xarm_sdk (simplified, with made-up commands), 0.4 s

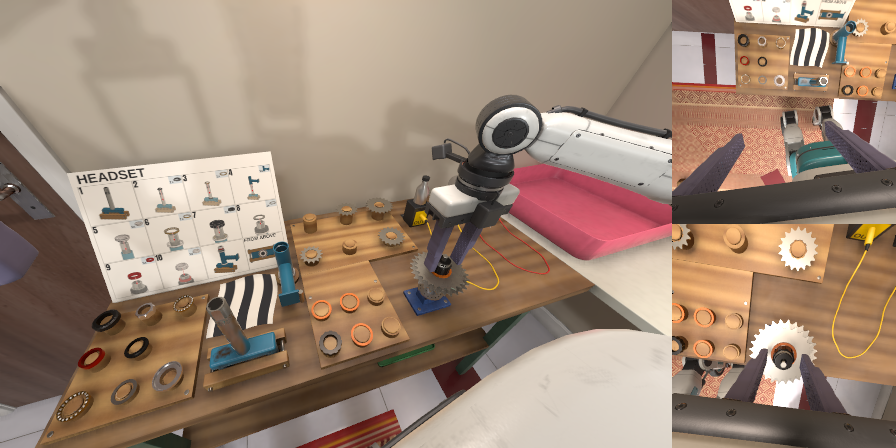R 315 -372 130, 0 0 -100, -19 -98 0, 52. L 304 153 385, 0 0 -100, 0 -100 0, 128. Base. Camera 146 -39 476, 68 -35 -64, -46 -89 0
right.set_servo_cartesian([315.3, -371.9, 129.7, 179.8, 0.0, -10.8])
right.set_gripper_position(344)
left.set_servo_cartesian([303.7, 153.5, 384.6, 179.9, 0.0, 0.1])
left.set_gripper_position(850)
base.move(0.0, 0.0, 0.0)

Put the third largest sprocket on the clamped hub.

right.set_servo_cartesian([364.1, -383.4, 175.2, 179.7, -0.8, -10.8])
right.set_gripper_position(610)
left.set_servo_cartesian([303.8, 153.6, 384.3, 179.9, 0.0, 0.1])
base.move(-0.2, 0.0, 0.0)
